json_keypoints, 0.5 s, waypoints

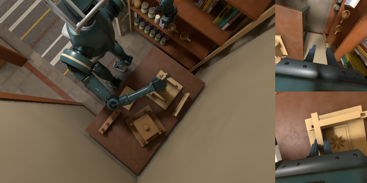R 538 -36 68, 8 35 -93, 98 -22 0, 16. L 429 334 216, 33 9 -94, 18 97 15, 34. Base. Camera 474 -306 1152, -5 12 -99, 90 44 0
{"right": {"points": [529.2, -78.0, 180.4, 520.9, -32.0, 68.4, 555.8, -39.7, 68.4]}, "left": {"points": [389.0, 323.7, 329.1, 433.8, 360.7, 220.6, 423.9, 307.8, 212.2]}, "base": [0.0, 0.0, 0.000]}

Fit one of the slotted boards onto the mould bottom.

{"right": {"points": [528.9, -78.3, 180.3, 511.9, -30.1, 68.4, 564.4, -41.7, 68.4]}, "left": {"points": [388.9, 323.8, 329.1, 433.8, 360.7, 220.7, 423.9, 307.8, 212.2]}}
